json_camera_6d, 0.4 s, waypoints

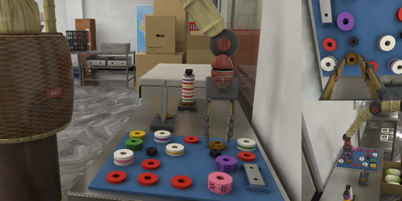R 208 107 840, 0 97 25, -99 -4 15, 50. Base. Camera 361, 0 -97 -25
{"arm": {"position": [0.208, 0.107, 0.840], "rotation": [-0.160, 0.247, -0.956, -0.987, -0.041, 0.155], "gripper": 0.050}, "base": [0.000, 0.000, 0.000]}

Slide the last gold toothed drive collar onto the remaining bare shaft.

{"arm": {"position": [0.207, 0.117, 0.841], "rotation": [-0.160, 0.247, -0.956, -0.987, -0.040, 0.155], "gripper": 0.050}, "base": [0.000, 0.000, 0.000]}
